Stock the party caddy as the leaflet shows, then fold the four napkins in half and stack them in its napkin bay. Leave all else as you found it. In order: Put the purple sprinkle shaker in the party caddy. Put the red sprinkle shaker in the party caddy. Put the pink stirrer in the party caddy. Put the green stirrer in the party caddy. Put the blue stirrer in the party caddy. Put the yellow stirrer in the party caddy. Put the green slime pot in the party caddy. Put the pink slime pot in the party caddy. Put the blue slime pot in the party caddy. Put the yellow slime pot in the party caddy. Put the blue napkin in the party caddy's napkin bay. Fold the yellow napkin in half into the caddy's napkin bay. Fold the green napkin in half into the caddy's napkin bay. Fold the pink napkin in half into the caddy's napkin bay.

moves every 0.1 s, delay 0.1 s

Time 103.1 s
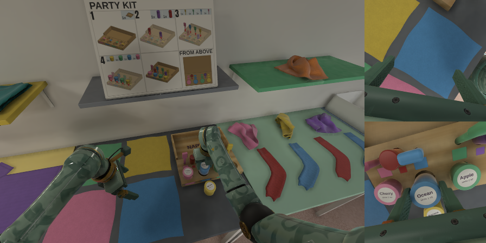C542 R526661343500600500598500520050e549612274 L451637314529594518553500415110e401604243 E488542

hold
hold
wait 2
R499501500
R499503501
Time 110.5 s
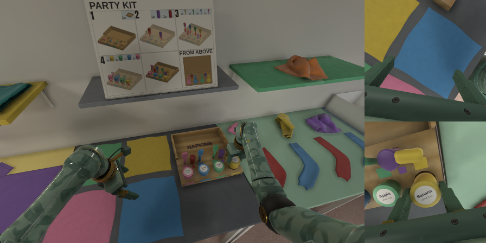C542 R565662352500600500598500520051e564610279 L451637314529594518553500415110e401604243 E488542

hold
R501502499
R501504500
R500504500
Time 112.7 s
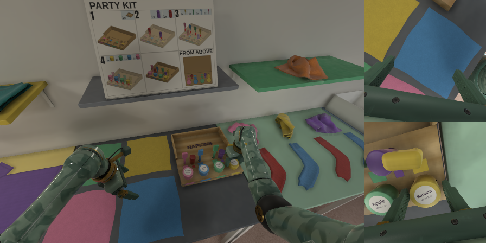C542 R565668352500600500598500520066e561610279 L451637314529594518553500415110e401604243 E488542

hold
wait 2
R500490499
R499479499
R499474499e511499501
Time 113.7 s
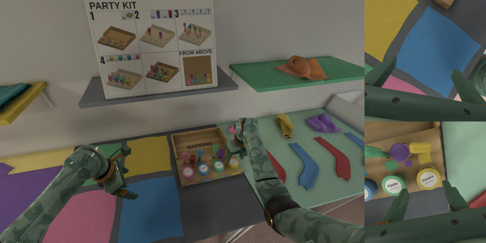C542 R561653348500600501596500528063e568611277 L450637313528595516550500414095e401604243 E488542

R470486477500484500495 L495500493498504504491
R469487475499484501500e512503491 L496499493498504504500
R469487475499483501497e513501494 L495499494498505504493
R469489476499483500500e510499497 L495499494498505504500
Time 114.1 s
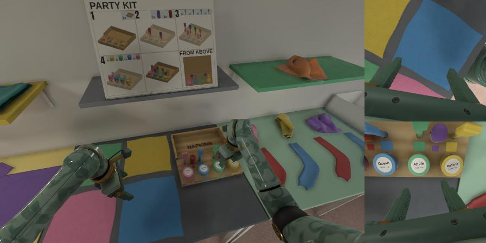C542 R548646338500600501587499550054e572612272 L448637310523597512544500410079e399602244 E488542

R469491478499483500500 L495499494498504504495
R471493482499483501500 L496500494498504504500
R472495486499483501497 L497500495498504503496
R473495489499484500500 L497499496499503503500
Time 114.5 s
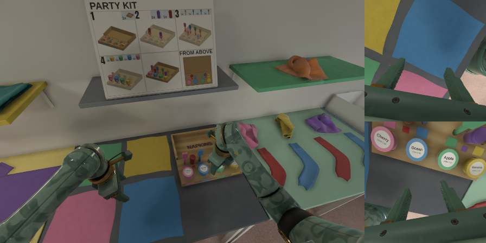C542 R535643330500600501571500570051e573612273 L446637308518598508539500408070e397601245 E488542

R473496489499484500500 L496499496499503503495
R474496489500483500500 L496499495499503503500
R473495488500483501496e496497508 L497499495499503503496
R474495488500484501500 L497500495499504504500
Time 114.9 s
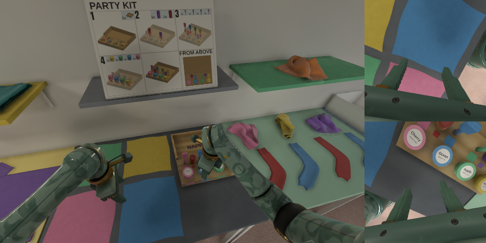C542 R523641325500600500551500586047e571611276 L445637306514599506534501406061e396599246 E488542

R474496489500484500500 L496500496499504503496
R473496489500484500500 L496499496499503503500
R473496488500484500497 L496499495499503503495
R474496488499483500500 L497499495499503503500
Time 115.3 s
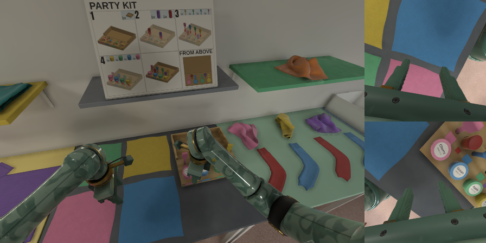C542 R511640320500600501528499596044e566609279 L443637304509600504529501404052e395598246 E488542

R474496489499483501500 L497499496498503503496
R474496489500484501500 L496500496498503503500
R473495488500484500497e486495509 L496500495499503503495
R473495488500484500500e485494510 L497499495499504503500
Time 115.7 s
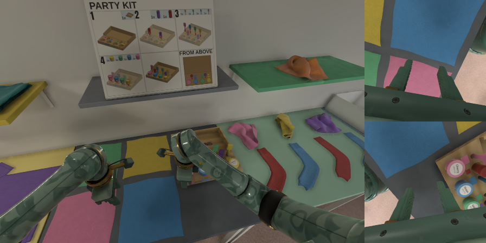C542 R499638315500600500503500600041e560608283 L441637303505600501525500403043e394597247 E488542

R474496489500484501500 L497499496499504503497
R478497491500486501500 L497499497499503503500
R483497492500489500500 L498499497499502502500
R491497495500494500500
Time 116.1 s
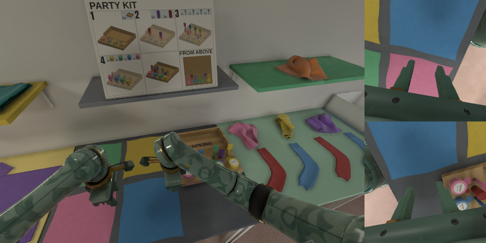C542 R490637311500600500481500598041e553606285 L440636301501600500520500402040e393596248 E488542

R497499498 L500500499500500501500
hold
hold
hold
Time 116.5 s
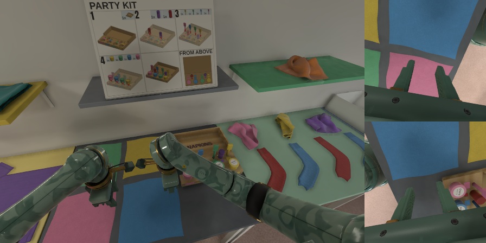C542 R489637311500600500480500598041e552606286 L440637301500600500520500402040e393596248 E488542

R500504500e497508495 L500504500e494497503
R501511500e492519489 L500511500e486495508
R500518500e491527488 L499518499e484498511
R500524500e491529487 L499523500e486504510
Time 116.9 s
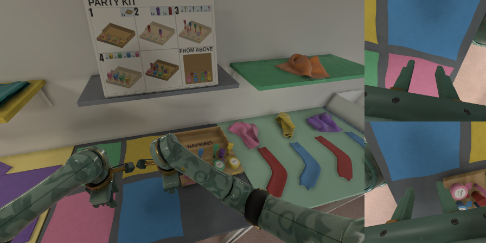C542 R489637310499600500480500598041e550609280 L440637300499600500520500402040e389590250 E488542

R500526499e493528489 L500526500e490508508
R500524499e497524496 L501524499e492510507
R500521500500500500500e501521504 L500520500e493511507
R500520501e502520507 L500519500e493512507
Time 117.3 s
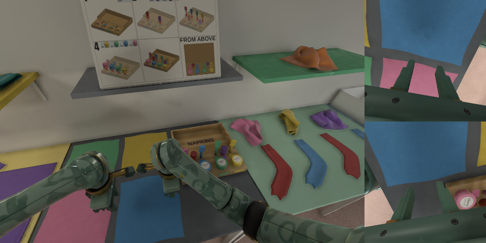C542 R490639308500600500480500598041e549611276 L441639298499600500520500402040e386585251 E488542

R500519500e503520507 L500519500e494512507
R500518499e503520507 L500518499e494512507
R501519499e503520507 L500519499e494512507
R500517500e504518510 L500517500e494510508
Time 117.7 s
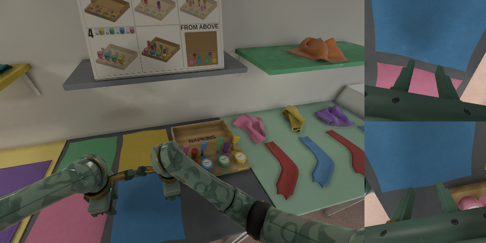C542 R490638305500600500480500598041e551611276 L441638295500600500520500402040e383582251 E488542

R500511500e505514515 L500510500e493506510
Le495500507
hold
hold
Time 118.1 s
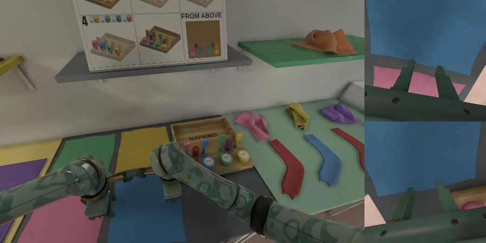C542 R491636303500600500480500598041e553609278 L441636293500600500520500402040e382578252 E488542

R500500499500500500500 L501501499
hold
R500502500 L500502500
R501508499 L501508500
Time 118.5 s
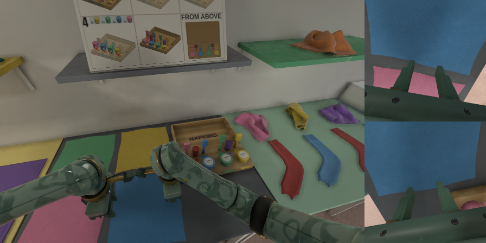C542 R491636303500600500480500598041e553610278 L442636293500600500520500402040e382578252 E488542

R502515498 L501515500
R502519498 L502520500
R502521498 L502521501
R502520498 L502520500501501499500
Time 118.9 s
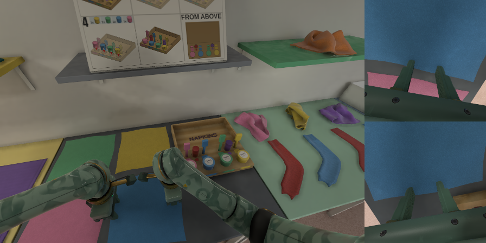C542 R491643303500600500480500598041e551613271 L442643293500600499520499402040e384581252 E488542

R502517499 L501517500
R500511500 L500511500
R500506500 L500506500
R500504499 L500505500
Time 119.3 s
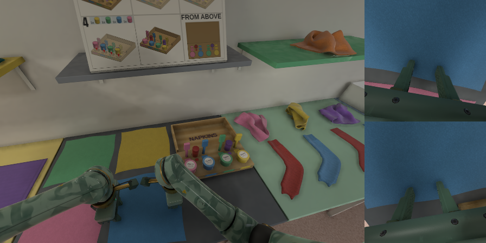C542 R491650302499600500480500598041e549616263 L442649294500600501519500402039e385585250 E488542

R500503500 L500506499
R500503500500500499497
hold
R500503501501500500500
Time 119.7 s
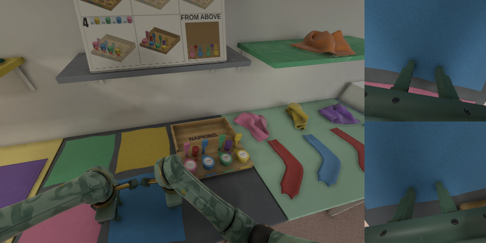C542 R491650302500600500480500598039e548615264 L442649294500600501519500402039e385585250 E488542

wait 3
R500502501 L500505500
R500502501501500500497 L500503500499500500496
hold
L501503499500500499497
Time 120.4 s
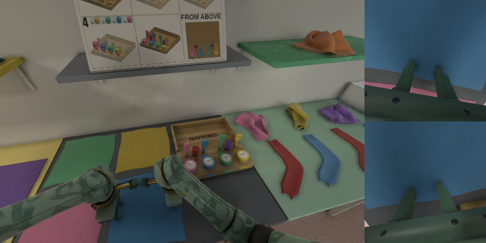C542 R491650302500600500480500598036e549615264 L442649294500600500520500402036e385584251 E488542

R500502501501500500497
hold
hold
R500502501501500501496 L500503499499500500497
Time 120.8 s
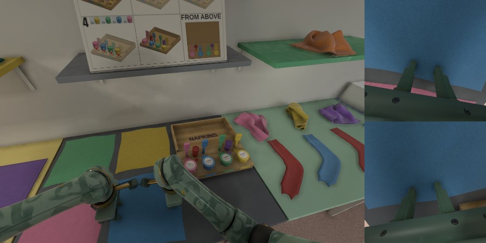C542 R491650302500600500480500598034e549615263 L442649294500600501519501402033e385585250 E488542

hold
R500502502500500500495 L500503499500500500494
hold
R500502501501500500497
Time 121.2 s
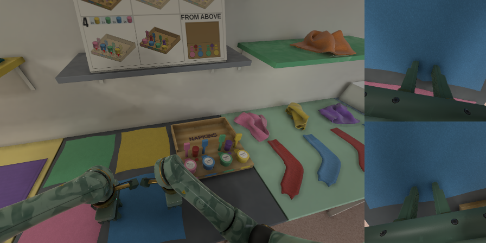C542 R491650302500600499480501598026e549615264 L442649294500600501519501402025e385585250 E488542

hold
R501502501501500500497 L500503499499500499495
hold
R500502501500500500497
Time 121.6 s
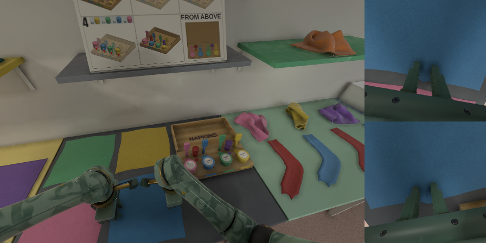C542 R491650302500600500480500598021e549616263 L442649294500600500519500402021e385585250 E488542

L500503499500500500497
hold
R501502501501500500496 L500503499499500500496
hold
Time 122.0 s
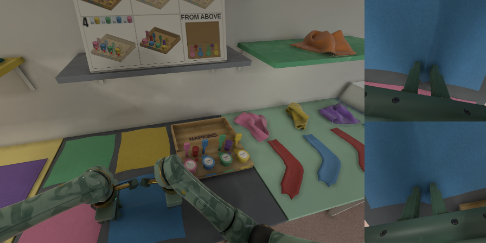C542 R491650302500600500480500598016e549616263 L442649294500600500519500402016e385585250 E488542

L500503499
hold
R500502501501500500494 L500503499500500500494
hold
hold
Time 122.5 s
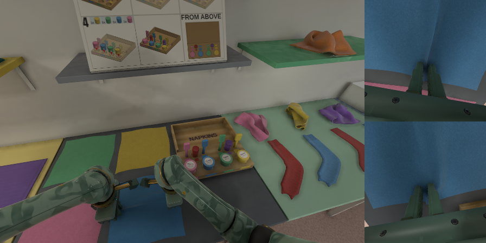C542 R491650302500600500480500598011e549616263 L442649294500600501519501402010e385585250 E488542

hold
R501502501500501500496 L500503499499499500497
hold
L499503499500500500497
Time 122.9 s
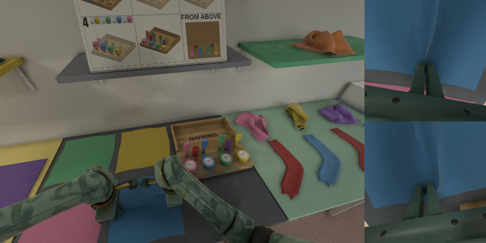C542 R491650302499600500480500598009e549616263 L443649294501600500520500402005e385585250 E488542

hold
hold
L499503500
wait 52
R501497501501500500500 L499498500
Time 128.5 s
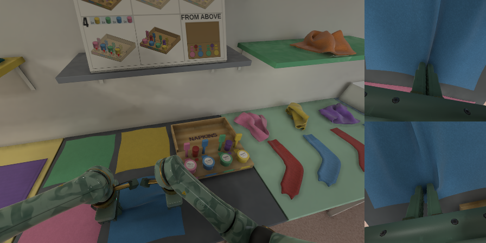C542 R491650302499600500480500598009e549616263 L443649294501600500520500402002e385585250 E488542

R501492501 L499493500501500501500
R501487501502500500495 L499487500502500501500
R500485500503500500500e507496514 L500485499502500501500
R500484500503500500500 L500484499502500501500
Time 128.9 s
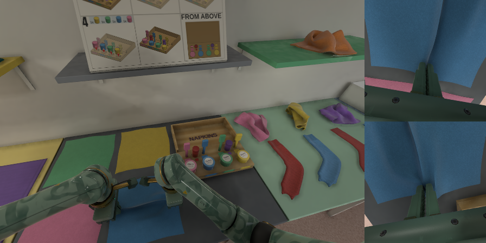C542 R491645302499600503480496598002e551615266 L443644293500600503520503402002e384583250 E488542

R501484500502500500500 L500484500502500501500
R501483500504500501500 L500483500504500501500
R500482500506500501500 L499482501506500501500
R500482501507500501500 L499482501507500501500
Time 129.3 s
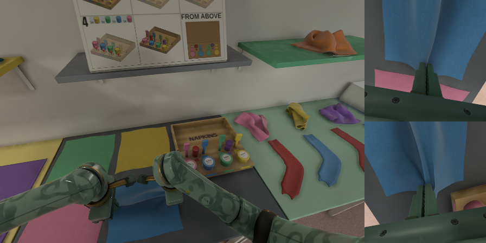C542 R491637302498599510480490598002e554613272 L442637294498600509519509402002e382579250 E488542

R500481502508500502500 L500482501508500502500
R500481501508500502500e508491517 L500481501508500502500
R500481501507500501500e509488523 L499481501508500502500
R500481501507500501500e507487522 L499481502508500502500
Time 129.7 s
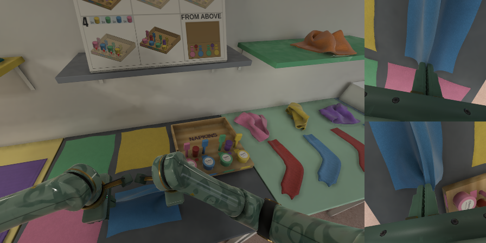C542 R491629303495597522481478596002e557609279 L442628294496598522519522404002e380577250 E488542

R500481502508500502500e506486522 L499482502508500502500
R500481503508500502500e506483524 L499481503508500502500
R500482504507500501500e504482524 L499481504508500502500
R499481505508500501500e502481522 L499481505508500502500
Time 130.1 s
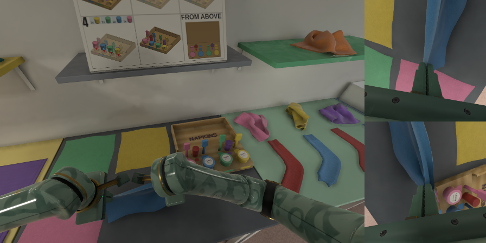C542 R491621304493594533481466592002e559602289 L442620296494594534518534408002e378574250 E488542

R498481506508500502500e501481521 L499482506508500502500
R499481506508500502500e501481521 L499482506508500502500
R499482506507500502500e500480519 L499482506507499502500
R499484506506500501500 L499484505506500501500
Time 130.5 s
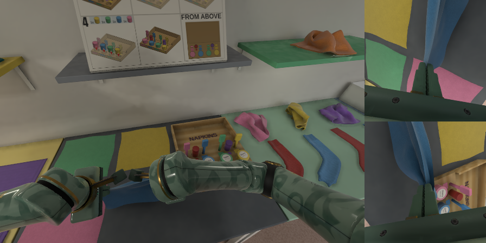C542 R491612307491589545482454587002e560593298 L442612298491589544518545413002e378572252 E488542

R500487504505500501500 L499487504506500501500
R500493502 L499493502
R500498501501500500500
hold
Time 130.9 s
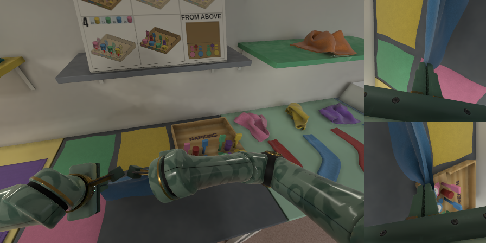C542 R490609308490587549483450585002e560590301 L441609300491587549517550415002e378571252 E488542

L500499500
hold
hold
hold
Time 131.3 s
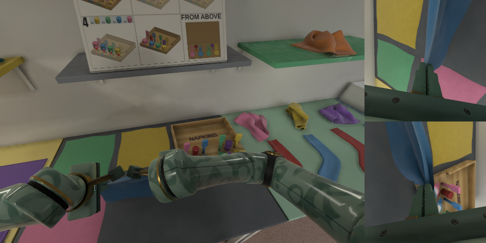C542 R490609308490587549483450585002e560590301 L441609300491587549517550415002e378571252 E488542

hold
hold
hold
hold
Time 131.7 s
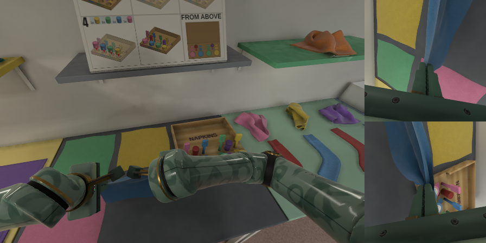C542 R490609308490587549483450585002e560590301 L441609300491587549517550415002e378571252 E488542

hold
hold
hold
hold
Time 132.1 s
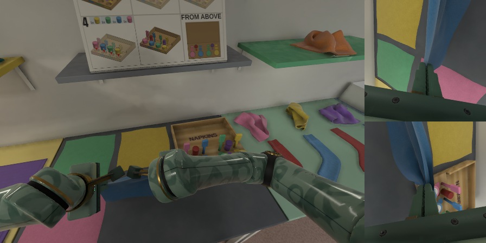C542 R490609308490587549483450585002e560590301 L441609300491587549517550415002e378571252 E488542

hold
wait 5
R499498507 L498499507
R497497515 L497498514
R496497520 L496498518
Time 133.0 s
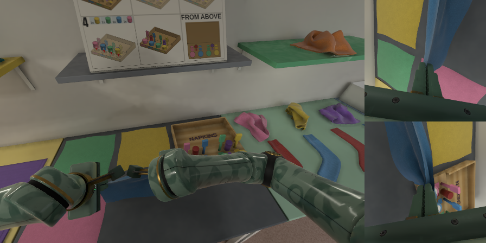C542 R490609311490587548482450585002e559591300 L441608302491587549517550415002e378570253 E488542

R496496521 L495498520
R496496522e497501499 L495497521
R496496523 L496497521
R496496523501501500500 L496497522
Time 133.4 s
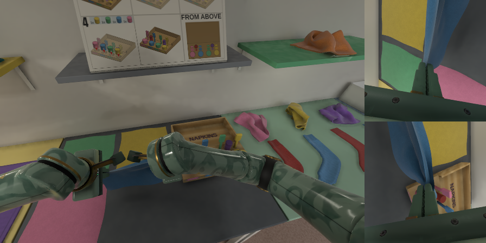C542 R488607320490587548482451585002e558593299 L439607311491587549517549415002e379569255 E488542

R496496522 L495497521
R496496520 L495497518
R497497515 L497498514
R499498508 L499498508
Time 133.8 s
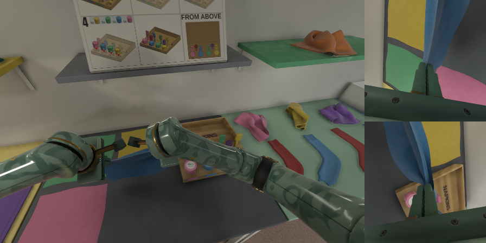C542 R486606329490587548483451585002e555593298 L437607319491587549517549415002e380569257 E488542

R500499503 L500499502
R500499500501500500500
hold
hold
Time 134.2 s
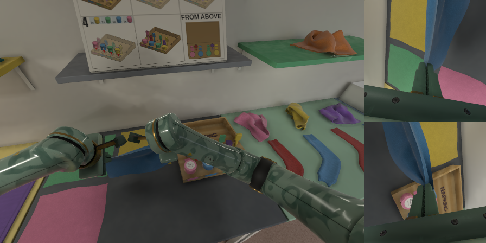C542 R486606330490587549483450585002e555593298 L437606321491587549517550415002e381569257 E488542

R501500500
hold
hold
B501500500
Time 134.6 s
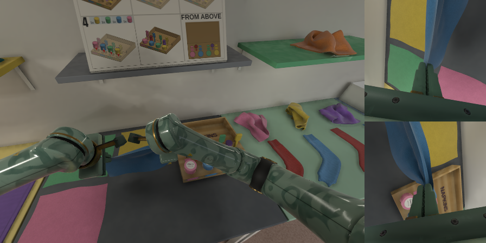C542 R486606331490587549483450585002e555594298 L437606321491587549517550415002e381569257 E488542

B505500500
B509500500
B513500500
B518500500
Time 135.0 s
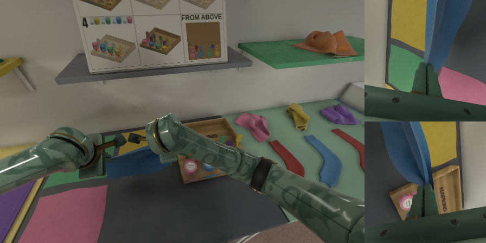C542 R486606331490586549483450585002e554594299 L437606321491587549517550415002e380569258 E488542

B521500500
B523500499
B524500499
B524500500
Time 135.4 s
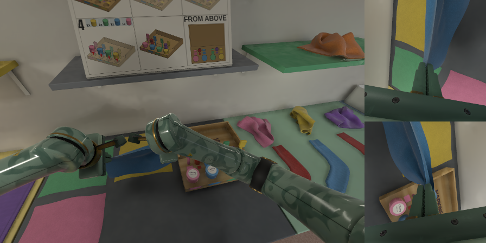C542 R486606330490587549483450585002e554593299 L437606321491587549517550415002e380569259 E488542

B524500500
B523500500
B519500500
B516500500
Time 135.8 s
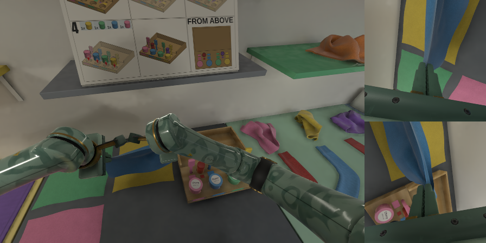C542 R486606330490587549483450585002e555593298 L437606321491587549517550415002e380569258 E488542

B512500500
B508500500
B504499498
B502490489
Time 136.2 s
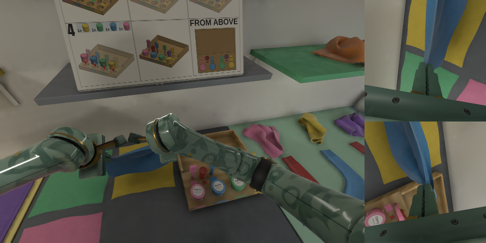C542 R486606330490587549483450585002e555593298 L437606321491587549517550415002e381569257 E488542

B501475475
B502464463
B502460459
L500500500500500501500 B502464464
